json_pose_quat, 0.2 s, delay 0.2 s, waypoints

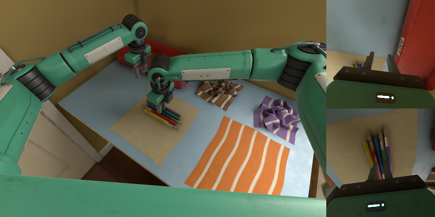R 515 42 40, 1 0 -100, 85 -52 1, 18. L 676 147 81, 0 1 -100, 85 -52 0, 40. Base. Head 4 54. Camera 129 6 575, 58 4 -81, 7 -100 0
{"right": {"position": [0.515, 0.042, 0.040], "rotation": [0.002, 0.871, 0.490, 0.002], "gripper": 0.018}, "left": {"position": [0.676, 0.147, 0.081], "rotation": [0.002, -0.873, -0.488, -0.001], "gripper": 0.040}, "base": [0.000, 0.000, 0.000], "head": [0.071, 0.942]}

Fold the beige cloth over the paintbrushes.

{"right": {"position": [0.519, 0.027, 0.057], "rotation": [0.002, 0.873, 0.488, 0.003], "gripper": 0.023}, "left": {"position": [0.671, 0.138, 0.080], "rotation": [0.002, -0.872, -0.489, 0.000], "gripper": 0.036}, "base": [0.000, 0.000, -0.001]}
